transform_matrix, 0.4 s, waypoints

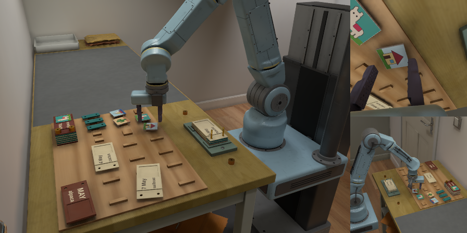R 452 -33 826, 0 0 -100, -94 35 0, 50. Camera 714 749 1247, -34 -83 -45, -92 38 -1
matrix: -0.349 -0.937 0.003 0.452 -0.937 0.349 0.000 -0.033 -0.001 -0.003 -1.000 0.826; gripper: 0.050

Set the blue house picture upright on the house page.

matrix: -0.350 -0.937 0.004 0.453 -0.937 0.350 0.000 -0.033 -0.001 -0.004 -1.000 0.808
